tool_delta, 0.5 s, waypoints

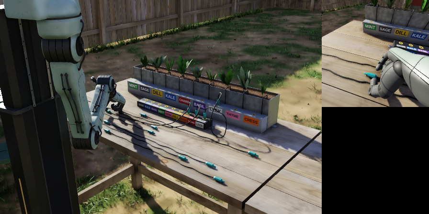R -296 745 1768, -40 88 25, 70 12 70, 16, tips 22 32 129, 23 81 130, 8 52 90, -13 48 79. Base. Camera 760, -1 38 92, 100 3 0

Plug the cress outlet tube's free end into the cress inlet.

R500501519507496504492t500505500i501492500m500500500r500500500
